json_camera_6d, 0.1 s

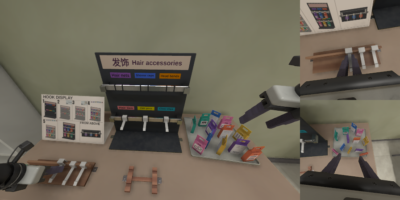R 386 80 362, 11 55 83, 96 14 -22, 73. L -430 324 468, 3 50 87, 100 3 -5, 13. Base. Head 2 33. Camera 585, 0 -84 -55
{"right": {"position": [0.386, 0.080, 0.362], "rotation": [0.242, -0.822, 0.516, 0.964, 0.143, -0.225], "gripper": 0.073}, "left": {"position": [-0.430, 0.324, 0.468], "rotation": [0.048, -0.866, 0.498, 0.998, 0.026, -0.050], "gripper": 0.013}, "base": [0.000, 0.000, 0.000], "head": [0.038, 0.577]}

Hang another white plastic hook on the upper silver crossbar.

{"right": {"position": [0.386, 0.080, 0.362], "rotation": [0.242, -0.822, 0.516, 0.964, 0.143, -0.225], "gripper": 0.073}, "left": {"position": [-0.419, 0.296, 0.457], "rotation": [0.049, -0.867, 0.496, 0.998, 0.027, -0.051], "gripper": 0.007}, "base": [0.000, 0.000, 0.000], "head": [0.038, 0.577]}
